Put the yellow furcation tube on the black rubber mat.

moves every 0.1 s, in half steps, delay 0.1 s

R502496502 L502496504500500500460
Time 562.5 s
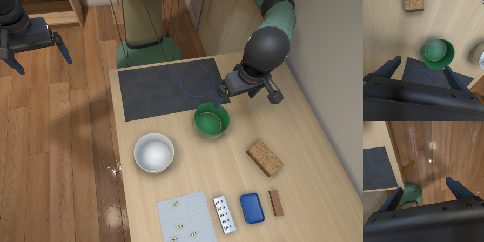C565 R417619342500600500406500465110e310580408 L551631329500600500406500465110e603625433

L494500503500510500460e497490494
L483504504500524500460e505476494
L473508505500534500460e509464493
L463510504500540502460e507458491
L459510504500540502462e503458488
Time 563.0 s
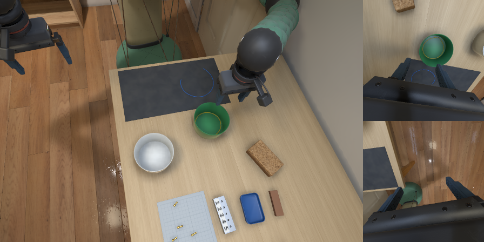C565 R417619342500600500406500465110e310580408 L546633329501600500402501482054e605621433

L502502502500502500500
hold
hold
hold
hold
R528502501500510500460 L505496474500498502500e488466479
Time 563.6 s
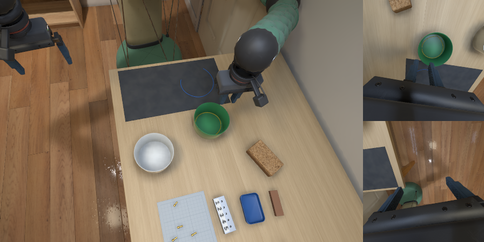C565 R417619342500600500406500465110e310580407 L546633329501600500402501482026e606620433

R559508498500520500460 L510496443e483432466
R587516493500524500460 L523494420500500502500e480402460
R601518493500524500460 L537498417e470414459
R609516493500524500460 L553494421e462438462
R609514495498524500460 L562494430
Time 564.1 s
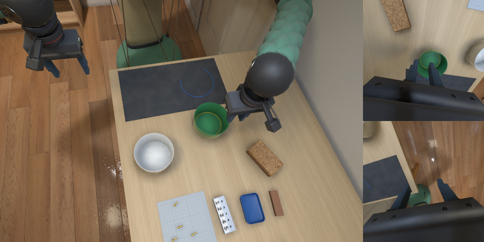C565 R436623340500600501402500482058e321581396 L552633312500600501402500482026e604603427

R611514496498524500479 L575492438
R611516494498524500500 L580496446
R611516494500524500500 L579496458
R611516494500524500500e601506440 L572496467
R609516493498524500500 L562496480
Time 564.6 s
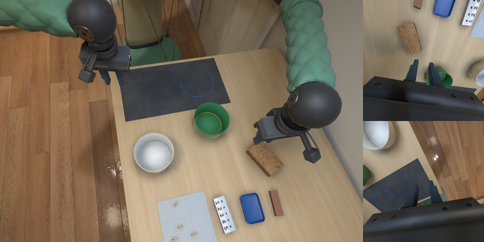C565 R465628337499600501400499504026e343583379 L571633297499600501402500482026e596596421

R609514493498524500500 L545498491
R611514494500524498500 L524494499
R611518494500524498500
R609520493498524500500
R607520493498524500500
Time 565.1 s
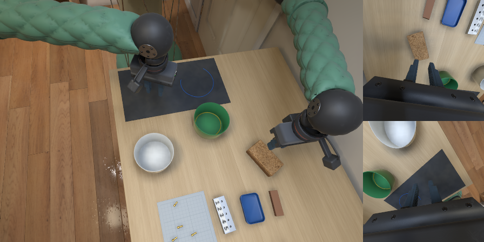C565 R494633334500600501403499526026e369585366 L579633294500600500402500482026e595594420

R611522494498524500500
R605524493498524500500
R595526496498524498500e602514485
R581524496498524498500e585518491
R559518496498524498500e573520494
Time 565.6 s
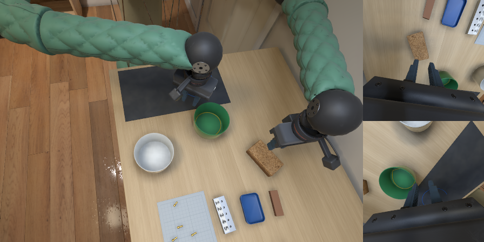C565 R522641331500600500413500549026e399588360 L579633294500600500402500482026e595593420

R538516498500522500500e551518497
R518506500500514500500e530514499
Re518514500
hold
hold
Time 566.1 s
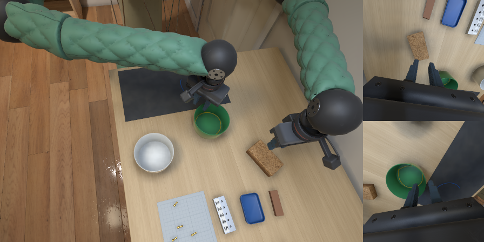C565 R528643331500600500418499558026e404589359 L579633294500600500402500482026e595593420

hold
R502498502
R502496504
hold
hold
hold
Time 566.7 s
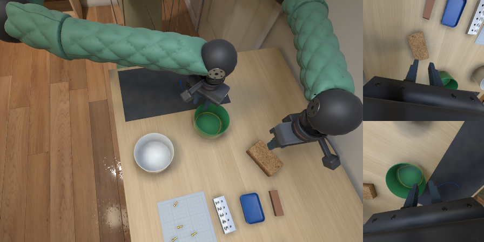C565 R528643331500600500418500558026e404590359 L579633294500600500402500482026e595593420

R500508504
R500518504
R500526504
R500528502
R500544502
R500556502
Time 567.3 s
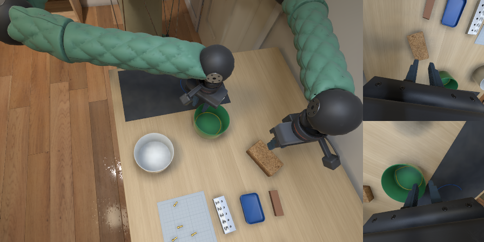C565 R528650331500600500418499558026e404593360 L579633294500600500402500482026e595593420

R500562504
R500554502
R502540502
R500528504
R500516502
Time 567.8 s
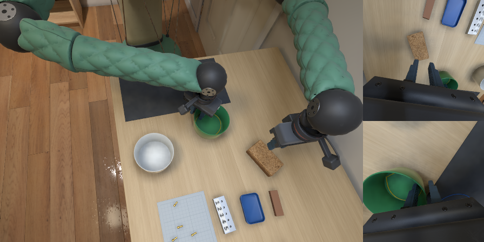C565 R528663331500600500418499558026e405599360 L579633294500600500402500482026e595593420

R500510502
R502504502
R500502502500500500487
hold
hold
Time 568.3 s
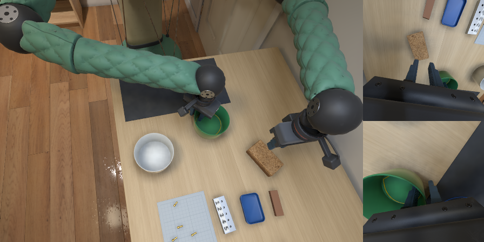C565 R528666331500600500418500558023e405601360 L579633295500600500402500482026e595593420

hold
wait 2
R498500504
R495498506
R493496507
R493494509
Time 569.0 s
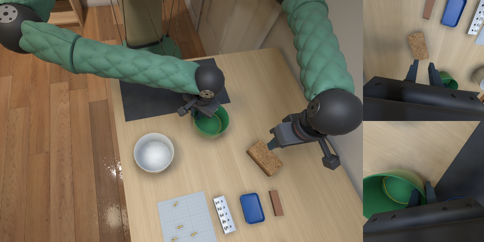C565 R527666331500600500418500558013e404601360 L579633294500600500402500482026e595593420

R493490509
R495482508
R493470505
R495464506
R500476502
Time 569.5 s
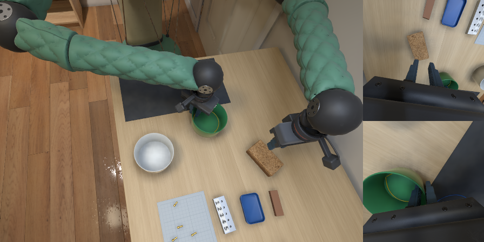C565 R525662333500600500418500558013e402599360 L579633294500600500402500482026e595593420

R506496499
R506518499
R502528500
R496520504
R491500507
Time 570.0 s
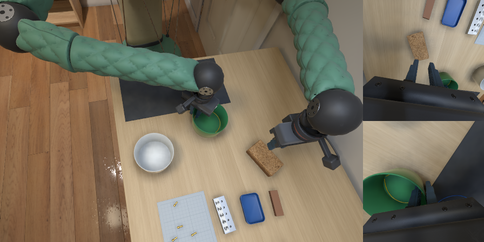C565 R526664332500600501418499558013e403600360 L579633294500600500402500482026e595593420

R491480509
R491464509
R493452509
R493448507e500480498
R493448507e500478498
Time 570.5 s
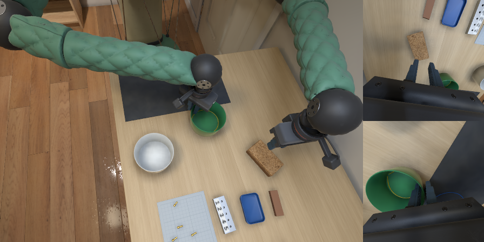C565 R524658334500600500418500558013e400598360 L579633294500600500402500482026e595593420

R493454507
R493464507
R493478507
hold
hold
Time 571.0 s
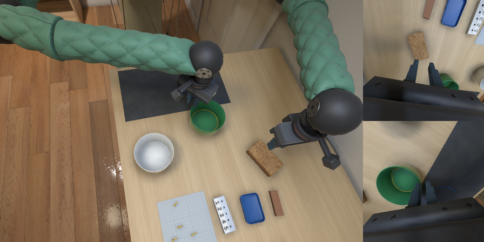C565 R522649335500600500418500558013e398592360 L579633294500600500402500482026e595593420

hold
R506498499500500500513
R511502495
R511518495
R508534497
R515540494
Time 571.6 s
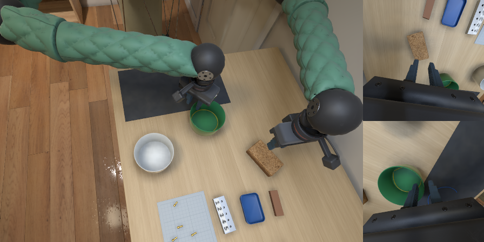C565 R523651334500600500418500558026e399593360 L579633294500600500402500482026e595593420

R523538488
R526536487
R521534488
R513530493
R506524499
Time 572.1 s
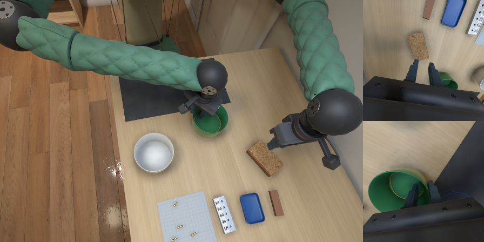C565 R528662331500600501418499558026e405598360 L579633294500600500402500482026e595593420

R500516502
R500510502
hold
hold
R500504502500500500487
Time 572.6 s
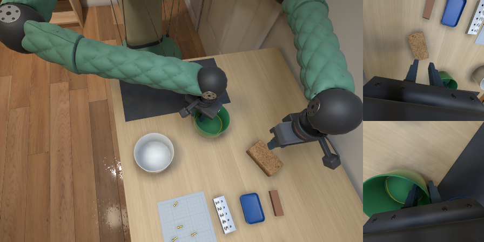C565 R529666330500600500418500558026e406600360 L579633295500600500402500482026e595593420

hold
hold
hold
hold
hold
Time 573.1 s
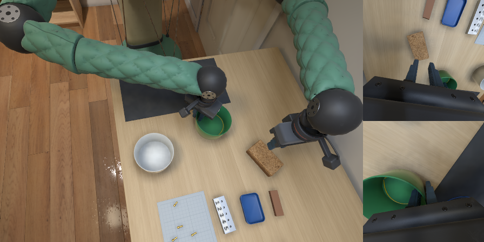C565 R529666330501600500418501558013e406600360 L579633294500600500402500482026e595593420

R496500504
R493498505
R491496507
R491494509
R493490507
R495482508
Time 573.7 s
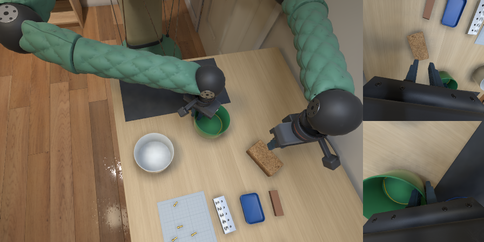C565 R527666331500600500418500558013e404600360 L579633294500600500402500482026e595593420

R495470508
R495464508
R498472504
hold
hold
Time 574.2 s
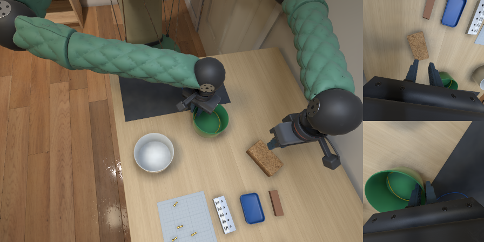C565 R526660332500600500418500558013e403597360 L579633294500600500402500482026e595593420

hold
R502502500
R506506499
R506518499
R502526500
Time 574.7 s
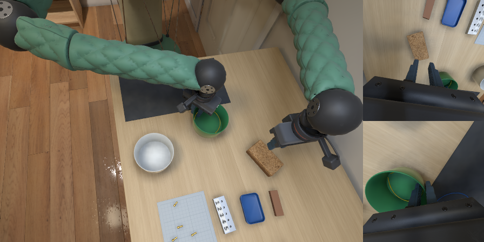C565 R527661331500600500418500558013e403598360 L579633294500600500402500482026e595593420

R497518506
R493502507
hold
R498496504
hold
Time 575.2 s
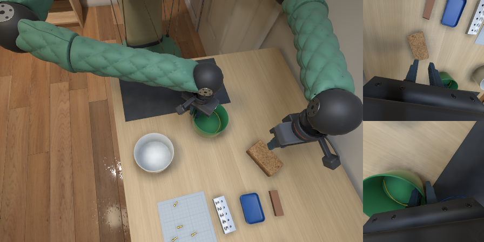C565 R526664332500600500418500558013e403600360 L579633294500600500402500482026e595593420

hold
R498482504
R493466507
R491454507
R491452509
R493456507
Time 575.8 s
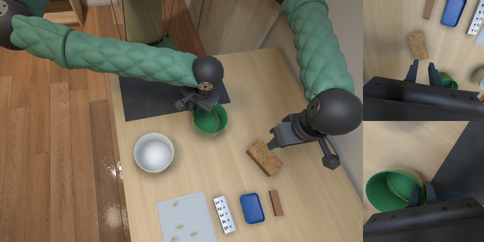C565 R525658333500600500418500558013e401597360 L579633294500600500402500482026e595593420

R495462506
R498476504
hold
hold
R500490504
R497484506
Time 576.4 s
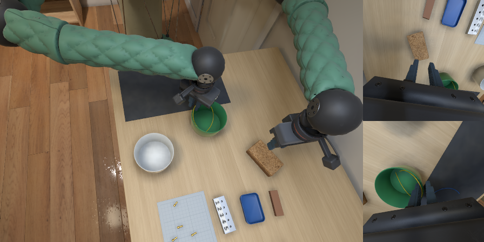C565 R524652334500600500418500558013e400594360 L579633294500600500402500482026e595593420

R491484509
R489488511
R491492507
hold
hold
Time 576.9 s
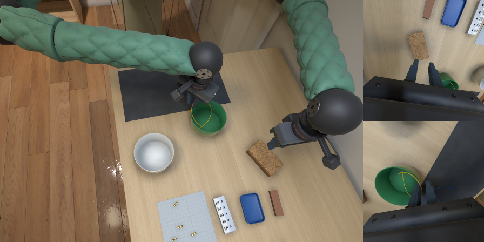C565 R522649335500600500418500558013e398593360 L579633294500600500402500482026e595593420

R502498504
hold
R502496502500500500487
R500496502
hold
hold
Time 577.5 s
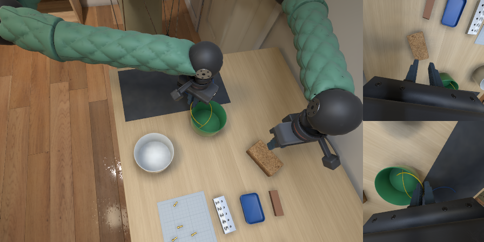C565 R522650335500600500418500558000e398593360 L579633294500600500402500482026e595593420

R502492502
R502472502
R500448502
R498420504
R495402508
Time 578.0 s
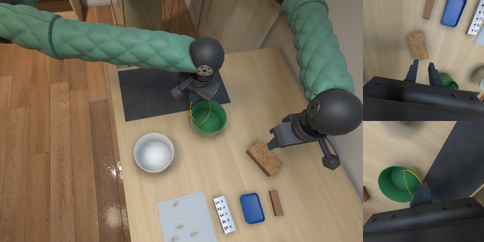C565 R522643335500600500418500558000e397589360 L579633294500600500402500482026e595593420

R491400511e504456496
R487414513
R491444509
hold
hold
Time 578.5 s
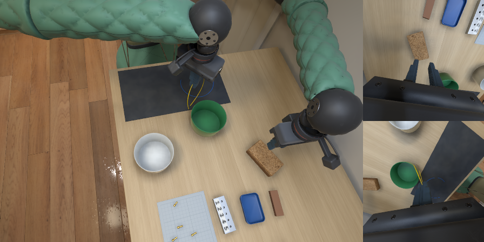C565 R519624337500600500418500558000e395580360 L579633295500600500402500482026e595594420

hold
hold
hold
hold
hold
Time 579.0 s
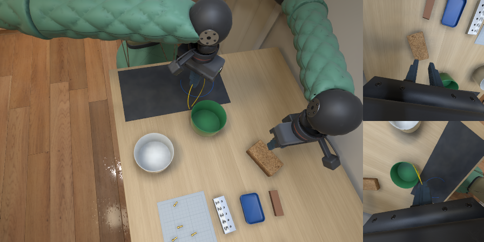C565 R519624337500600500418500558000e396580360 L579633294500600500402500482026e595594420

hold
hold
hold
hold
R474498521
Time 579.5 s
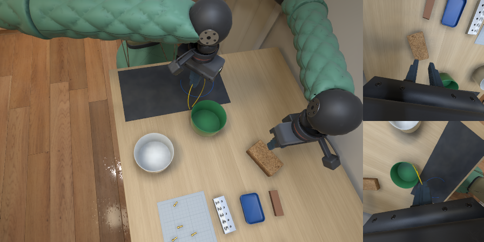C565 R519624337500600500418500558000e396580360 L579633294500600500402500482026e595594420

R446502538
R426524551
R424546552 L498494504e473494485
R424564554 Le473492485
R428568553 L500498502
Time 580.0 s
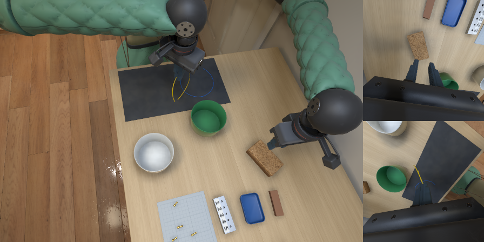C565 R506629346500600500418500558000e381583363 L579633295500600500402500482026e595593420

R430572553
R430572551
R437574548 L502496504
R443578542e451536523
R458578532e470532517
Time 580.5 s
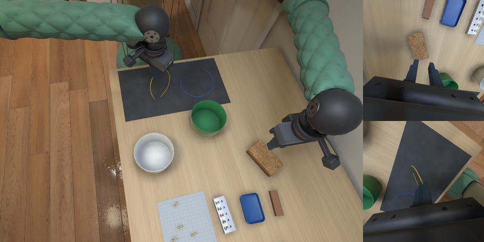C565 R487650360500600500418500558000e359594371 L579633294500600500402500482026e596593420

R474572519
R491552511
R495534506
R500514502
hold
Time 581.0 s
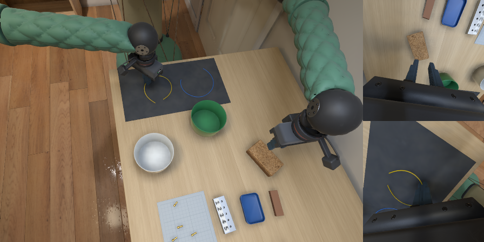C565 R482665363500600500418500558000e356599373 L579633294500600500402500482026e595592420

hold
hold
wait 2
R502496502500500500536
hold
hold
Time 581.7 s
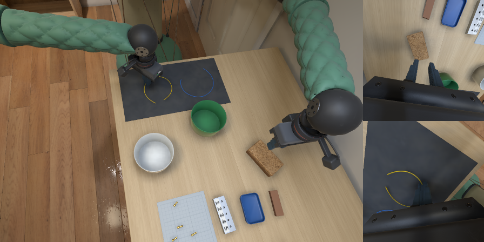C565 R481666363500600501418500558002e356600373 L579633294500600500402500482026e595592420

hold
hold
hold
R500482504
R500454504
R502422502
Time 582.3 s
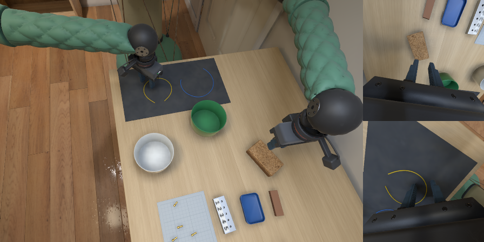C565 R481663363500600501418500558036e356598373 L579633294500600500402500482026e596592420

R502398502
R502390502
R502392502e509456493
R502420502e513466493
R502456502
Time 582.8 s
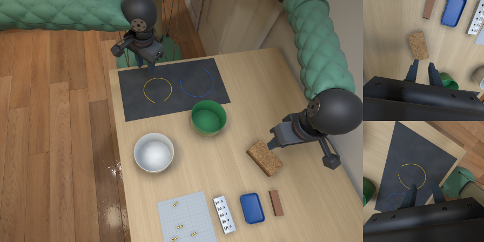C565 R481638363500600500418500558036e356587372 L579633294500600500402500482026e596592420

hold
hold
hold
hold
hold
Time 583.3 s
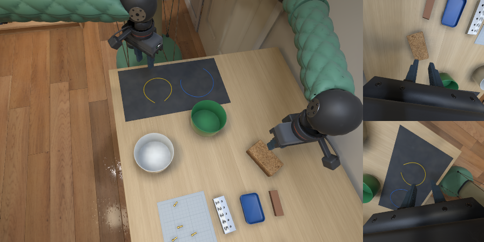C565 R481636363500600501418500558036e356586372 L579633294500600500402500482026e595592420

hold
hold
hold
hold
hold
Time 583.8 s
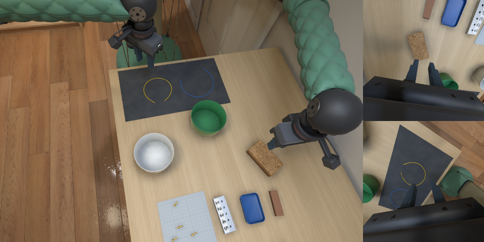C565 R481636363500600501418500558036e356586372 L579633294500600500402500482026e596592420

hold
hold
hold
hold
hold
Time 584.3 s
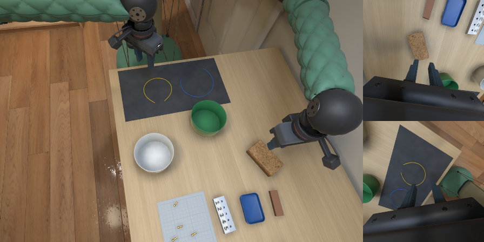C565 R481636363500600501418500558036e356587372 L579633294500600500402500482026e596592420

done
